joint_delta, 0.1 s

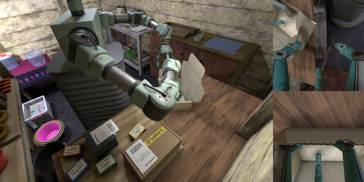R joints 64 44 -82 112 94 -104 45, 462 -214 838, 13 -3 -99, 58 81 5, 50, tips 0 -35 145, 25 14 144, -30 17 147. L joints 81 32 -95 94 116 -71 43, 506 56 906, -3 -42 -91, -82 53 -21, 103, tips 0 59 146, 52 -30 146, -51 -30 147. Torso joints 396. Base. Camera 203 -729 1435, 6 73 -68, 99 -15 -6

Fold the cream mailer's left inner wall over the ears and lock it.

R481503506497474523483504t500501501i504503502m500500500 L523449485494491489558499t500497500i500500499m503501500 B500500500
